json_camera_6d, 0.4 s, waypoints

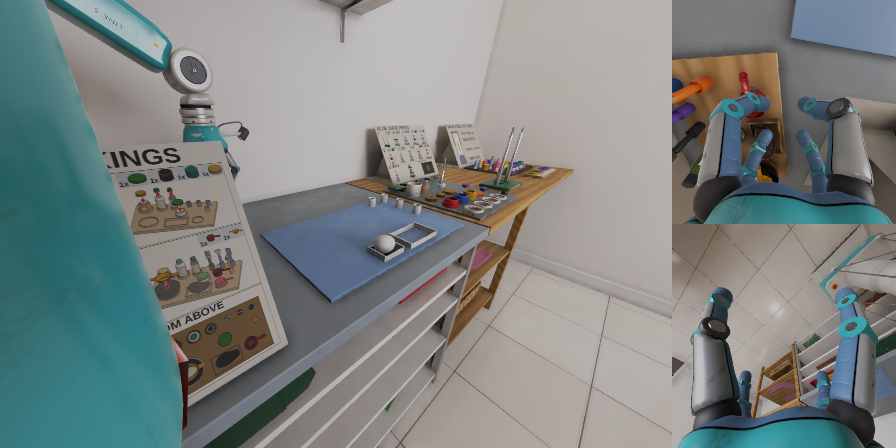R 506 25 -179, 0 91 42, -64 -33 70, 126, tips 0 -73 123, 72 0 123, 0 72 123, -72 0 123. L -271 -85 504, 1 90 43, 100 -2 3, 45, tips 0 29 123, 29 0 123, 0 -29 123, -29 0 123. Base. Head 50 25. Camera 292, 0 -91 -42
{"right": {"position": [0.506, 0.025, -0.179], "rotation": [-0.768, 0.267, -0.582, -0.640, -0.326, 0.695], "gripper": 0.126, "thumb": [0.000, -0.073, 0.123], "index": [0.072, 0.000, 0.123], "middle": [0.000, 0.072, 0.123], "ring": [-0.072, 0.000, 0.123]}, "left": {"position": [-0.271, -0.085, 0.504], "rotation": [-0.039, -0.430, 0.902, 0.999, -0.024, 0.032], "gripper": 0.045, "thumb": [0.000, 0.029, 0.123], "index": [0.029, 0.000, 0.123], "middle": [0.000, -0.029, 0.123], "ring": [-0.029, 0.000, 0.123]}, "base": [0.000, 0.000, 0.000], "head": [0.870, 0.437]}

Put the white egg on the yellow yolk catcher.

{"right": {"position": [0.506, 0.025, -0.179], "rotation": [-0.768, 0.267, -0.582, -0.640, -0.327, 0.695], "gripper": 0.126, "thumb": [0.000, -0.073, 0.123], "index": [0.072, 0.000, 0.123], "middle": [0.000, 0.072, 0.123], "ring": [-0.072, 0.000, 0.123]}, "left": {"position": [-0.171, -0.123, 0.460], "rotation": [0.016, -0.423, 0.906, 1.000, -0.006, -0.020], "gripper": 0.045, "thumb": [0.000, 0.029, 0.123], "index": [0.029, 0.000, 0.123], "middle": [0.000, -0.029, 0.123], "ring": [-0.029, 0.000, 0.123]}, "base": [0.000, 0.000, 0.000], "head": [0.869, 0.437]}
